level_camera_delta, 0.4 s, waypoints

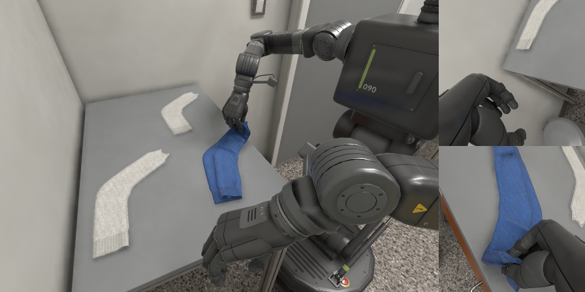R 78 462 700, 17 96 21, -58 27 -77, 0, tips 15 40 125, 22 52 126, 3 49 125, -13 47 122, -28 49 109. L 30 368 162, -3 98 -17, 98 0 -19, 31, tips 15 -24 124, 21 -70 125, 4 -70 125, -12 -70 122, -27 -72 109. Base. Camera 707, 0 62 78, 100 0 0

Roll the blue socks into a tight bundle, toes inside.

R496499495514500489500t507547471i496470485m503487492l500500500 L500500500t500500500m500500500r500500500l500500500 B500500500
